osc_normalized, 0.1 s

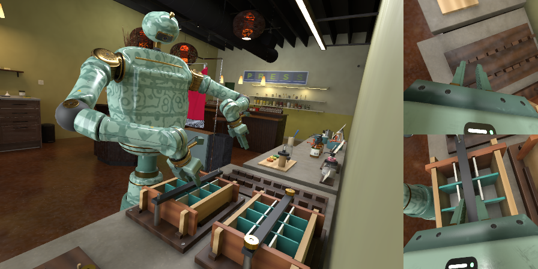R 439 -76 945, -9 61 -78, 99 15 0, 23. L 378 317 1020, 22 48 -85, 91 -42 0, 24. Base. Camera 929 -568 1245, -68 71 -18, 70 70 10

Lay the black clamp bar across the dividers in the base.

[0.002, 0.002, -0.003, -0.005, -0.002, -0.001, 0.29, 0.000, 0.000, 0.000, 0.000, 0.000, 0.000, 0.56, 0.000, 0.000, 0.000]
